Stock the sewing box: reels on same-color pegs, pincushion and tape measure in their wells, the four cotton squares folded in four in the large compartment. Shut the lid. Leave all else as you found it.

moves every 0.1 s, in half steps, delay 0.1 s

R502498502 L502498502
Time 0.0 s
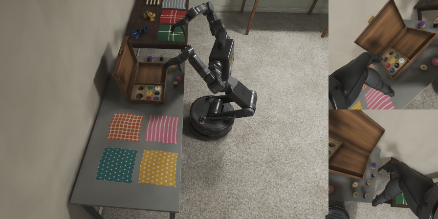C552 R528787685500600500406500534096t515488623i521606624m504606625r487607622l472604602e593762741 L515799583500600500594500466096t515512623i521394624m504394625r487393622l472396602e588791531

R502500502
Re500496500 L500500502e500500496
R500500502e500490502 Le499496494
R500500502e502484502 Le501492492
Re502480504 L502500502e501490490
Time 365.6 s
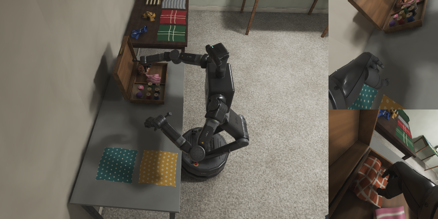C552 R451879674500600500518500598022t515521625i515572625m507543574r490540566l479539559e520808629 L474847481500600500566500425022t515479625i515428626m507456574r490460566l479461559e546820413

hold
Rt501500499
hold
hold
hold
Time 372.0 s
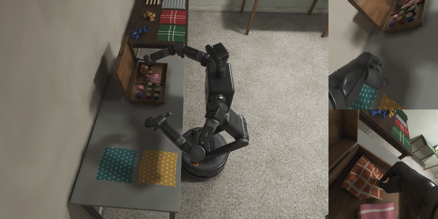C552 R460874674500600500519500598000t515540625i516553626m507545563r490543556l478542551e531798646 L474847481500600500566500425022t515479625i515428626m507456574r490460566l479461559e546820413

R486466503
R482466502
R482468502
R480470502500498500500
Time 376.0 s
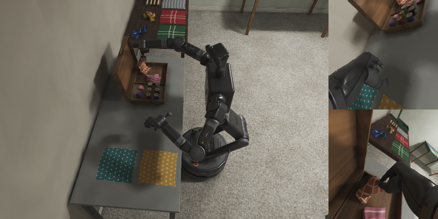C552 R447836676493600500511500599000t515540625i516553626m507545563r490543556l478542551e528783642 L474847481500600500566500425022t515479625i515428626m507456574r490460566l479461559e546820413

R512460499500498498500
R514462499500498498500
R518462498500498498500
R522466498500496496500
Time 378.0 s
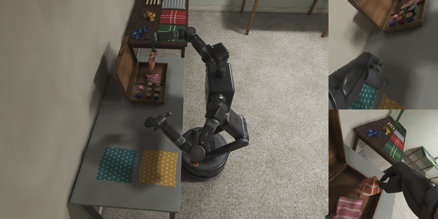C552 R472821674499600500504500600000t515540625i516553626m507545563r490543556l478542551e550774660 L474847481500600500566500425022t515479625i515428626m507456574r490460566l479461559e546820413

hold
hold
hold
hold
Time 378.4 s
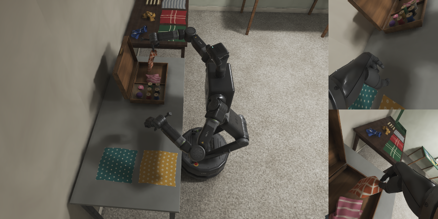C552 R472821674500600500504500600000t515540625i516553626m507545563r490543556l478542551e550774660 L474847481500600500566500425022t515479625i515428626m507456574r490460566l479461559e546820413

hold
hold
hold
hold
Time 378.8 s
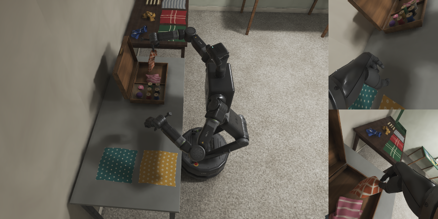C552 R472822674500600500504500600000t515540625i516553626m507545563r490543556l478542551e550774660 L474847481500600500566500425022t515479625i515428626m507456574r490460566l479461559e546820413

hold
hold
hold
hold
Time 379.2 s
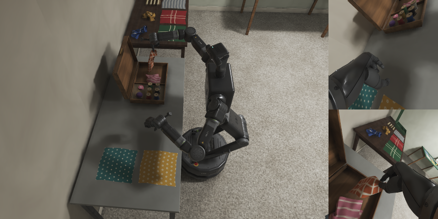C552 R472822674500600500504500600000t515540625i516553626m507545563r490543556l478542551e550774660 L474847481500600500566500425022t515479625i515428626m507456574r490460566l479461559e546820413

R506498499
R512498499
R520498498
R526498498
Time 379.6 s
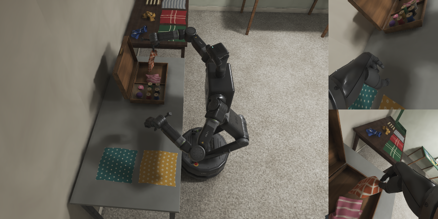C552 R474822674500600500504500600000t515540625i516553626m507545563r490543556l478542551e552775661 L474847481500600500566500425022t515479625i515428626m507456574r490460566l479461559e546820413

R532500497e525498514
R534500497
R536500497
R536500497498500498500
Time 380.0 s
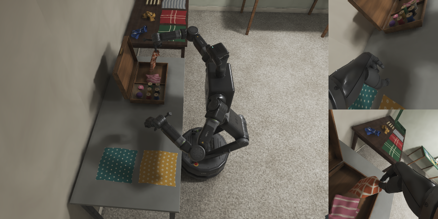C552 R479822673499600500504500600000t515540625i516553626m507545563r490543556l478542551e557775664 L474847481500600500566500425022t515479625i515428626m507456574r490460566l479461559e546820413

R536504497
R530508497
R510514499
R490518501
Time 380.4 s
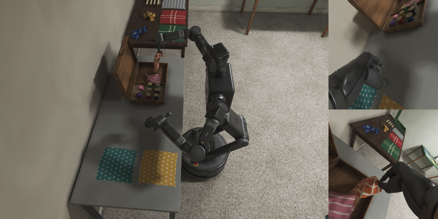C552 R485824673500600499504501600000t515540625i516553626m507545563r490543556l478542551e561777666 L475847481500600500566500425022t515479625i515428626m507456574r490460566l479461559e546820413

R476520500
R472518501
R472516501
R472514501
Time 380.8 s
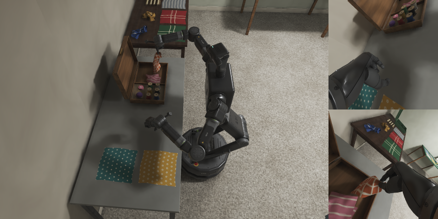C552 R480828673500600499504501600000t515540625i516553626m507545563r490543556l478542551e556777664 L474847481500600500566500425022t515479625i515428626m507456574r490460566l479461559e546820413

R472514501
R470514501e474496484
R470514501
R472512501
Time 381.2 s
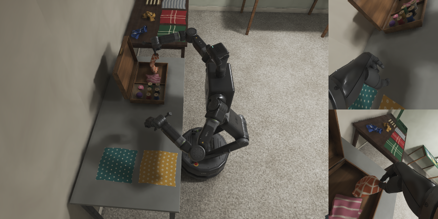C552 R474831674500600499504501600000t515540625i516553626m507545563r490543556l478542551e550777661 L474847481500600500566500425022t515479625i515428626m507456574r490460566l479461559e546820413

R472516501
R474516500
R474516500
R474516500
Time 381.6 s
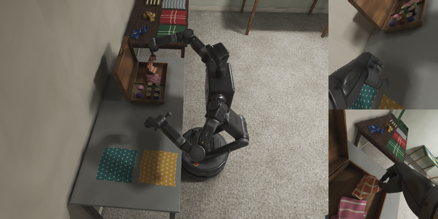C552 R468835674500600499504501600000t515540625i516553626m507545563r490543556l478542551e545779658 L474847481500600500566500425022t515479625i515428626m507456574r490460566l479461559e546820413

R474518502
R474516500
R478514502
R482512500
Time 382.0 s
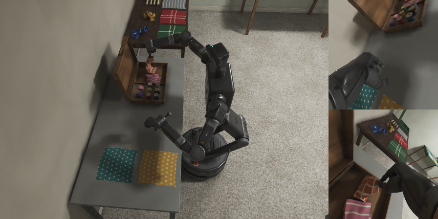C552 R462839674500600499504501600000t515540625i516553626m507545563r490543556l478542551e540781654 L474847481500600500566500425022t515479625i515428626m507456574r490460566l479461559e546820413

R488508501
R494502499
R498500500
hold
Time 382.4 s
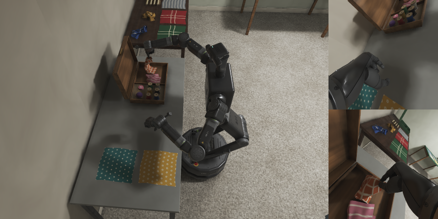C552 R460841674500600499504501600000t515540625i516553626m507545563r490543556l478542551e538782653 L474847481500600500566500425022t515479625i515428626m507456574r490460566l479461559e546820413

hold
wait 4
Re504514504
Re505534508
Re505542508
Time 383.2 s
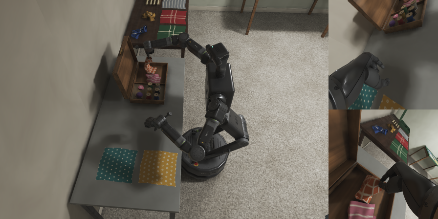C552 R459841674500600499504501600000t515540625i516553626m507545563r490543556l478542551e538785653 L474847481500600500566500425022t515479625i515428626m507456574r490460566l479461559e546820413

Re500540504
Re502536502
Re500538500
Re498540498
